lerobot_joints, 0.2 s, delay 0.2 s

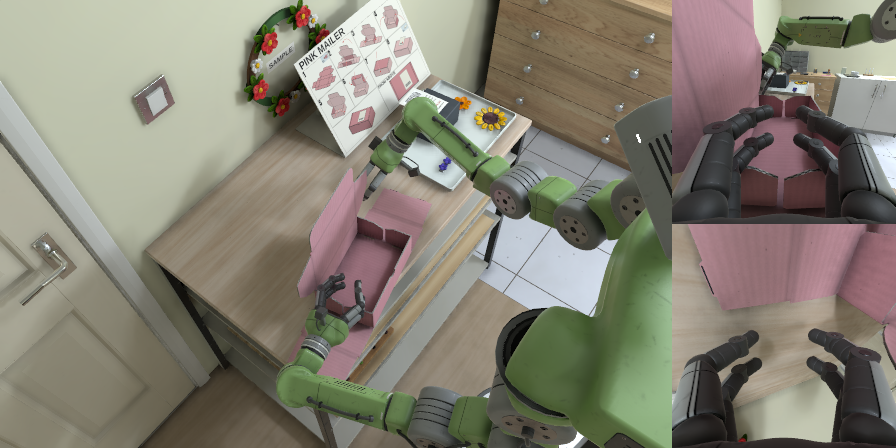R joints 12 31 21 43 64 -99 -86, 698 -193 53, 32 49 -81, -30 86 40, 55, tips 18 -35 146, 18 35 147, -18 35 147, -18 -36 147. L joints 18 -6 42 42 125 -115 26, 526 78 96, 24 -97 -5, -97 -24 0, 24, tips 19 20 147, 18 -20 146, -18 -20 146, -18 20 146. Torso joints 718. Base. Camera 71 533 1265, 41 -40 -82, -77 -63 -8
{"right_j1.pos": 12.4, "right_j2.pos": 30.9, "right_j3.pos": 21.4, "right_j4.pos": 43.1, "right_j5.pos": 63.7, "right_j6.pos": -99.0, "right_j7.pos": -86.2, "right_grip.pos": 43, "right_thumb_x.pos": 18.4, "right_thumb_y.pos": -35.3, "right_thumb_z.pos": 146.4, "right_index_x.pos": 18.4, "right_index_y.pos": 35.3, "right_index_z.pos": 146.6, "right_middle_x.pos": -18.4, "right_middle_y.pos": 35.4, "right_middle_z.pos": 146.6, "right_ring_x.pos": -18.4, "right_ring_y.pos": -35.6, "right_ring_z.pos": 146.6, "left_j1.pos": 17.9, "left_j2.pos": -5.6, "left_j3.pos": 42.3, "left_j4.pos": 42.0, "left_j5.pos": 124.5, "left_j6.pos": -114.5, "left_j7.pos": 26.4, "left_grip.pos": 19, "left_thumb_x.pos": 18.6, "left_thumb_y.pos": 20.3, "left_thumb_z.pos": 146.5, "left_index_x.pos": 18.4, "left_index_y.pos": -19.6, "left_index_z.pos": 146.4, "left_middle_x.pos": -18.4, "left_middle_y.pos": -19.9, "left_middle_z.pos": 146.4, "left_ring_x.pos": -18.4, "left_ring_y.pos": 19.6, "left_ring_z.pos": 146.4, "t1.pos": 718.0, "forward.pos": 0.0, "left.pos": 0.0, "turn_left.pos": 0.0}

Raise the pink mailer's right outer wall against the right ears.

{"right_j1.pos": 12.5, "right_j2.pos": 30.7, "right_j3.pos": 20.2, "right_j4.pos": 42.9, "right_j5.pos": 62.9, "right_j6.pos": -97.0, "right_j7.pos": -87.6, "right_grip.pos": 44, "right_thumb_x.pos": 18.4, "right_thumb_y.pos": -35.1, "right_thumb_z.pos": 146.4, "right_index_x.pos": 18.4, "right_index_y.pos": 36.0, "right_index_z.pos": 146.7, "right_middle_x.pos": -18.4, "right_middle_y.pos": 35.3, "right_middle_z.pos": 146.7, "right_ring_x.pos": -18.4, "right_ring_y.pos": -35.9, "right_ring_z.pos": 146.6, "left_j1.pos": 17.9, "left_j2.pos": -5.2, "left_j3.pos": 41.3, "left_j4.pos": 41.3, "left_j5.pos": 125.0, "left_j6.pos": -114.6, "left_j7.pos": 25.2, "left_grip.pos": 19, "left_thumb_x.pos": 18.6, "left_thumb_y.pos": 19.6, "left_thumb_z.pos": 146.5, "left_index_x.pos": 18.4, "left_index_y.pos": -19.7, "left_index_z.pos": 146.5, "left_middle_x.pos": -18.4, "left_middle_y.pos": -19.0, "left_middle_z.pos": 146.9, "left_ring_x.pos": -18.4, "left_ring_y.pos": 21.6, "left_ring_z.pos": 147.3, "t1.pos": 717.5, "forward.pos": 0.0, "left.pos": 0.0, "turn_left.pos": 0.0}
